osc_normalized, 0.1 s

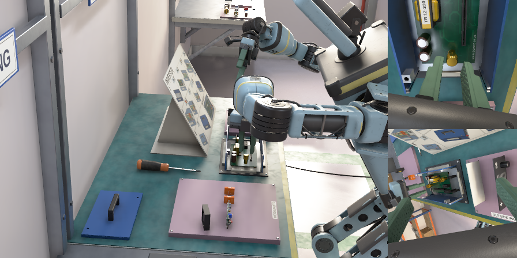R 461 -304 178, 24 72 -65, 0 -67 -74, 110. L 425 76 55, 0 0 -100, -97 24 0, 24. Base. Camera 482 1750 877, 6 -91 -41, -100 -8 3

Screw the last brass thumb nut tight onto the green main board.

[0.000, 0.000, 0.000, 0.000, 0.000, 0.000, -1.00, 0.000, 0.000, 0.000, 0.000, 0.000, 0.000, 0.56, 0.000, 0.000, 0.000]
